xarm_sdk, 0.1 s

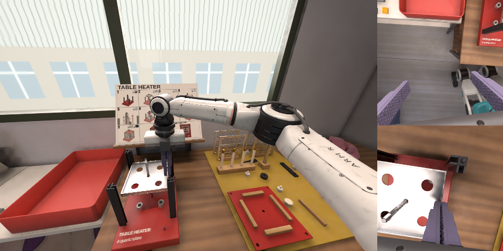R 532 -87 176, 0 2 -100, -21 -98 -2, 2. L 380 330 394, 0 0 -100, 0 -100 0, 128. Base. Head -21 24. Camera 157 -32 530, 86 -32 -40, -35 -94 0
right.set_servo_cartesian([531.8, -87.0, 175.7, -179.1, 0.2, -12.1])
right.set_gripper_position(16)
left.set_servo_cartesian([379.8, 329.8, 394.2, 180.0, 0.0, 0.0])
left.set_gripper_position(850)
base.move(0.0, 0.0, 0.0)
head.move(-20.6, 23.7)

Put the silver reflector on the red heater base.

right.set_servo_cartesian([531.8, -87.0, 135.7, -178.9, 0.2, -12.1])
right.set_gripper_position(0)
left.set_servo_cartesian([379.6, 329.7, 394.5, 180.0, 0.0, 0.0])
base.move(-0.2, 0.0, 0.0)
